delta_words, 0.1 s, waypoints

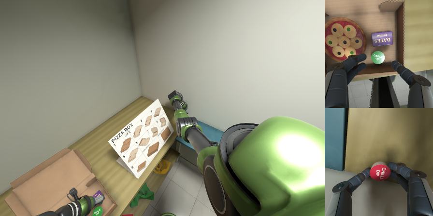R 164 751 755, 2 99 17, -99 -1 16, 37, tips 0 -26 145, 12 28 146, -12 29 147. L -312 683 95, -11 98 13, 76 0 65, 56, tips 0 37 145, 12 -36 147, -12 -36 147. Base. Head -33 41. Camera 1633, 0 66 75, 100 0 0

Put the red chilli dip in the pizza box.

R up 20 near 20 tipaway 0 close 15t500509498i500497500m500488497 L near 1 tipaway 0 open 1t500501500i500500500m500500500 B500500500
